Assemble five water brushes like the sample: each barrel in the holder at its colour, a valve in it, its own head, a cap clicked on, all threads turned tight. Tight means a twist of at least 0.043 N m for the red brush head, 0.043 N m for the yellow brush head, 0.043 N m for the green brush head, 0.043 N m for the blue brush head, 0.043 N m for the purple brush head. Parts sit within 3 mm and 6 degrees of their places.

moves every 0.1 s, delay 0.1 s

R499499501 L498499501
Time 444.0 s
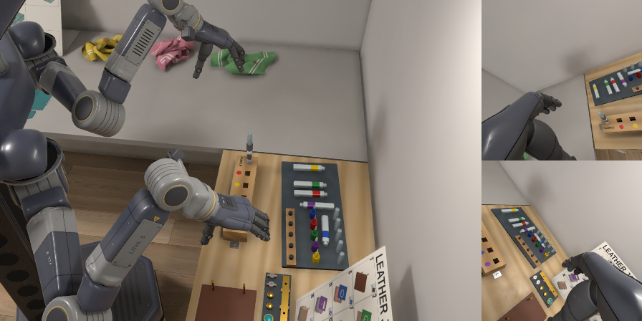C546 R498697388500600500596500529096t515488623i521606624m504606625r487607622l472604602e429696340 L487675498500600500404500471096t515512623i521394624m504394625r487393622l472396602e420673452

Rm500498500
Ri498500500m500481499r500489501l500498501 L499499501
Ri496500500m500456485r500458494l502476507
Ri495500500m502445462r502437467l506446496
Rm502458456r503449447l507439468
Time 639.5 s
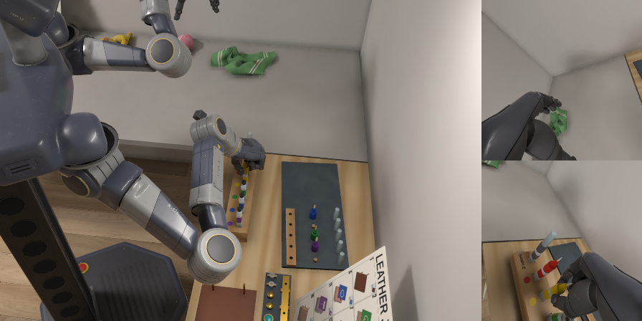C546 R505733465500600500584500554005t516532625i516561625m507544573r490541565l478540558e488697374 L470665555500600500409500459096t515512623i521394624m504394625r487393622l472396602e457658489

Rt497497500i501504500
Rt492499500i507501500
R499500500t487503500i512497500
Rt487506500i512494500
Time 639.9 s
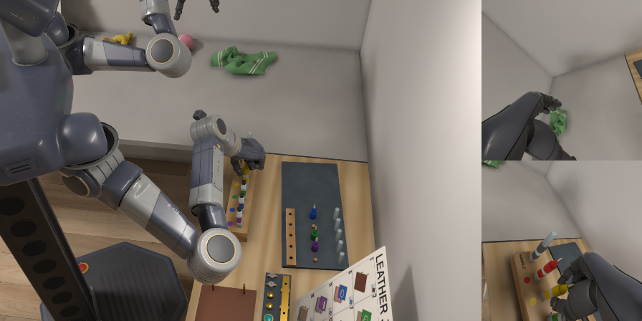C546 R505733465500600500584500554012t514528625i518565625m507544573r490541565l478540558e488697374 L470665555500600500409500459096t515512623i521394624m504394625r487393622l472396602e457658489

Rt493508499i507493499
Rt501510499i499491498
Rt508512498i494488497
Rt510512498i494488497
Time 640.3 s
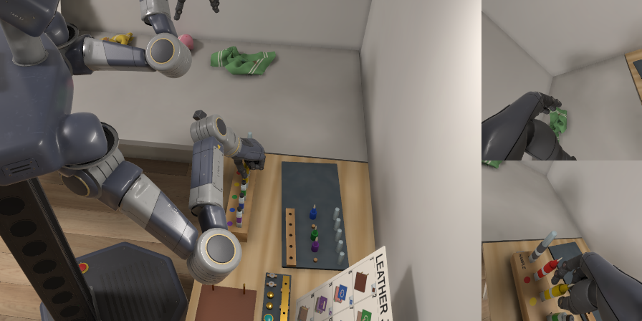C546 R505733465500600500584500554000t503536624i529557625m507544573r490541565l478540558e488697374 L470665555500600500409500459096t515512623i521394624m504394625r487393622l472396602e457658489

Rt510507499i495492498
Rt511506499i496492497
Ri496492496
Rt511508497i496492496
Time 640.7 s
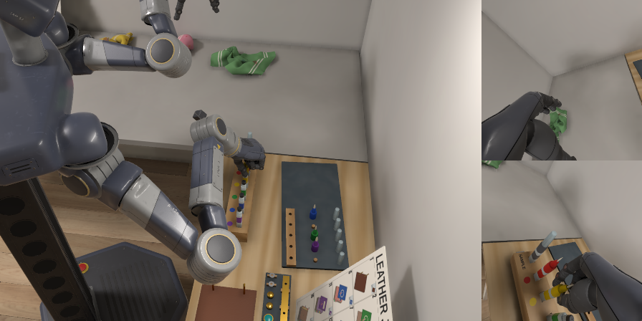C546 R505733465500600500584500554000t505538624i525556626m507544573r490541565l478540558e488697374 L470665555500600500409500459096t515512623i521394624m504394625r487393622l472396602e457658489

Ri495491496
Rt511510496i495490496
Ri496490496
Rt509513496i497489496
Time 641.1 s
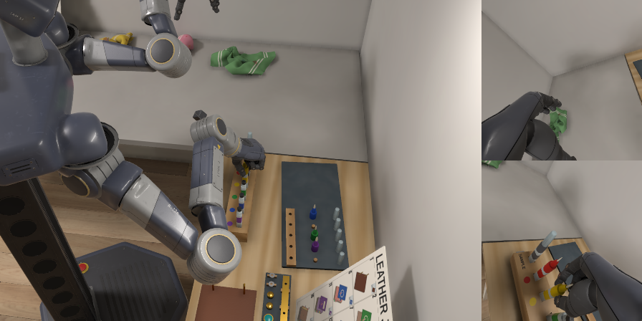C546 R506733465500600500584500554003t511533625i520559625m507544573r490541565l478540558e488697374 L470665555500600500409500459096t515512623i521394624m504394625r487393622l472396602e457658489

Ri499489496
Rt501499499i498503500
Rt500495499i499506500
Rt498495500
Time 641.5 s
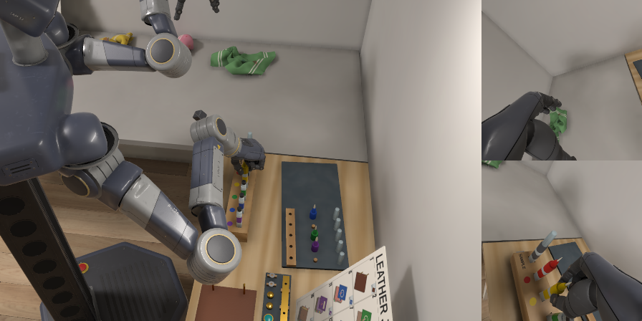C546 R505733465500600500584500554005t518532625i516560625m507544573r490541565l478540558e488697374 L470665555500600500409500459096t515512623i521394624m504394625r487393622l472396602e457658489

Rt494497500i505503500
Rt488502500i510499500
Rt486506500i513495500
Rt490507500i509493500
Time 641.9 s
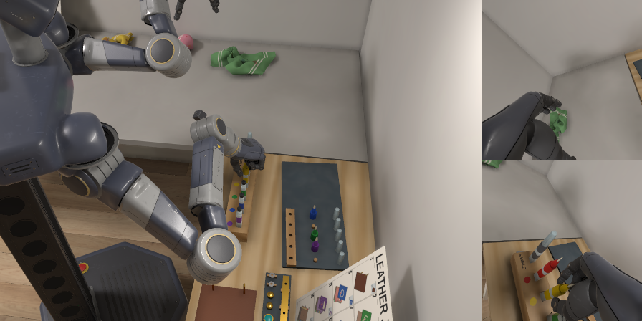C546 R505733465500600500584500554011t511528624i520565625m507544573r490541565l478540558e488697374 L470665555500600500409500459096t515512623i521394624m504394625r487393622l472396602e457658489

Rt498509500i502492499
Rt506511499i496489498
Rt510512498i494488496
Rt510507499i495492497
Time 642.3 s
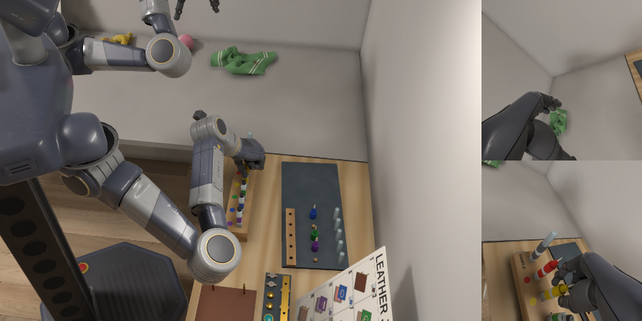C546 R505733465500600500584500554000t504538624i527556625m507544573r490541565l478540558e488697374 L470665555500600500409500459096t515512623i521394624m504394625r487393622l472396602e457658489

Rt510506499
Ri496492497
Rt510508497i496492496
Rt510509497i495491496
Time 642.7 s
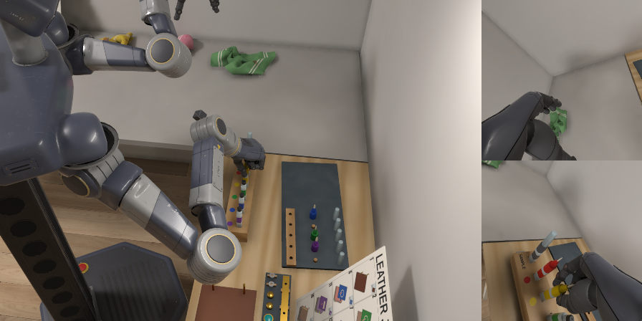C546 R505733465500600500584500554000t507536625i525557625m507544573r490541565l478540558e488697374 L470665555500600500409500459096t515512623i521394624m504394625r487393622l472396602e457658489

Rt511510496i495491496
Rt510511496i495490496
Rt509513496
hold
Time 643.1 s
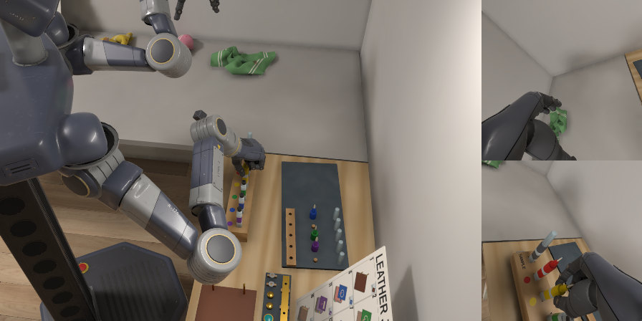C546 R506733465500600500584500554004t512533625i518559625m507544573r490541565l478540558e488697374 L470665555500600500409500459096t515512623i521394624m504394625r487393622l472396602e457658489

Rt504499499i499502500
Rt503496499i499505500
Rt503495500i499506500
Rt498497500i502504500
